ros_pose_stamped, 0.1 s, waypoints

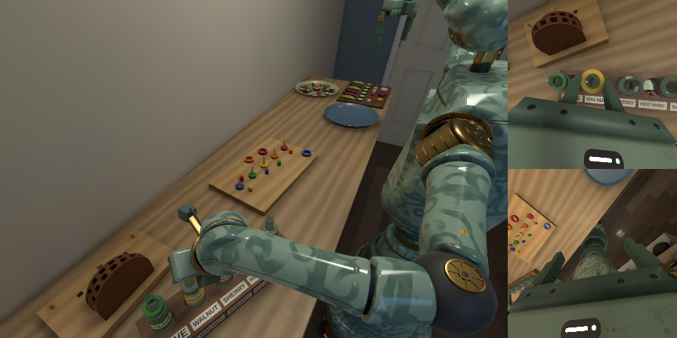R 310 -302 461, 0 0 -100, -56 -83 0, 110. L 418 661 167, 56 3 -83, -38 -88 -29, 38. Base. Camera 131 814 653, 47 -64 -61, -82 -58 -2
right_pose: {position: {x: 0.3098, y: -0.3020, z: 0.4613}, orientation: {x: -0.956, y: 0.293, z: 0.000, w: 0.001}}
right_gripper: {position: 0.1100}
left_pose: {position: {x: 0.4181, y: 0.6611, z: 0.1665}, orientation: {x: -0.928, y: 0.232, z: -0.280, w: 0.086}}
left_gripper: {position: 0.0380}
base: {forward: 0.0000, left: 0.0000, turn_left: 0.000}

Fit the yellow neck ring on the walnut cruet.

right_pose: {position: {x: 0.3092, y: -0.3023, z: 0.4607}, orientation: {x: -0.957, y: 0.288, z: 0.004, w: 0.002}}
left_pose: {position: {x: 0.4192, y: 0.6649, z: 0.1651}, orientation: {x: -0.928, y: 0.231, z: -0.280, w: 0.086}}
left_gripper: {position: 0.0284}
base: {forward: 0.0004, left: -0.0005, turn_left: 0.000}
